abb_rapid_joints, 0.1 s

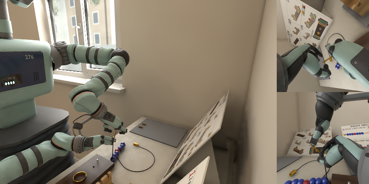R joints 25 16 -70 97 -49 -67 159, 418 81 890, 61 69 -39, 77 -38 52, 0, tips 15 31 90, 16 42 92, 5 38 52. L joints 88 30 -98 109 102 -128 146, 411 104 915, -17 47 -87, -98 -19 9, 18, tips 14 -18 91, 14 -61 92, 6 -36 62. Torso joints 291. Base. Camera 686 -384 1242, -33 91 -27, 94 34 0
T_ROB_R: MoveAbsJ [24.8,15.5,-69.7,97.2,-49.0,-66.6,159.0], vmax, fine, tool0;
T_ROB_R: g_MoveTo 0.0;
T_ROB_R: Set_thumb [15.0,31.0,90.2];
T_ROB_R: Set_index [16.3,42.0,91.6];
T_ROB_R: Set_middle [5.4,37.9,52.4];
T_ROB_L: MoveAbsJ [88.5,30.0,-97.7,108.8,102.1,-127.9,146.3], vmax, fine, tool0;
T_ROB_L: g_MoveTo 17.9;
T_ROB_L: Set_thumb [13.7,-18.1,90.7];
T_ROB_L: Set_index [13.7,-60.9,91.7];
T_ROB_L: Set_middle [5.6,-36.2,61.8];
Set_torso [291.3];
Set_base [0.0,0.0,0.0];

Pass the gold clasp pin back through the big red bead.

T_ROB_R: MoveAbsJ [24.8,15.7,-69.7,97.4,-49.0,-66.6,158.9], vmax, fine, tool0;
T_ROB_R: Set_thumb [15.9,41.1,84.8];
T_ROB_R: Set_index [18.1,32.9,84.6];
T_ROB_R: Set_middle [5.4,37.9,52.3];
T_ROB_L: MoveAbsJ [88.4,32.1,-96.1,110.9,100.7,-126.5,145.4], vmax, fine, tool0;
T_ROB_L: g_MoveTo 18.5;
T_ROB_L: Set_thumb [13.8,-17.8,90.7];
T_ROB_L: Set_index [14.0,-61.4,92.1];
T_ROB_L: Set_middle [5.6,-36.6,61.5];
